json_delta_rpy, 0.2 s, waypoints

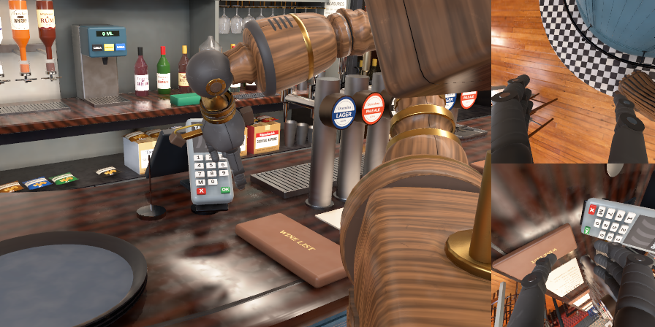R 383 -517 187, -5 -54 -84, 52 -73 44, 61, tips 0 -37 154, 23 40 145, 0 41 145, -23 40 145. L 418 369 172, 41 2 -91, -60 -75 -29, 126, tips 0 76 145, 23 -74 147, 0 -74 147, -23 -74 147. Camera 180 394 499, 18 -93 -31, -98 -20 2

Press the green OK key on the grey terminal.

{"right": {"position": {"x": -0.5, "y": -0.2, "z": -0.3}, "rotation": {"roll": 0.2, "pitch": -0.4, "yaw": 0.0}, "grip": 0.99, "thumb": {"thumb_x": 0.0, "thumb_y": -38.0, "thumb_z": -9.0}, "index": {"index_x": 0.0, "index_y": 33.2, "index_z": 2.3}, "middle": {"middle_x": 0.0, "middle_y": 32.9, "middle_z": 1.8}, "ring": {"ring_x": 0.0, "ring_y": 33.2, "ring_z": 2.3}}, "left": {"position": {"x": 0.0, "y": -0.1, "z": -0.1}}}
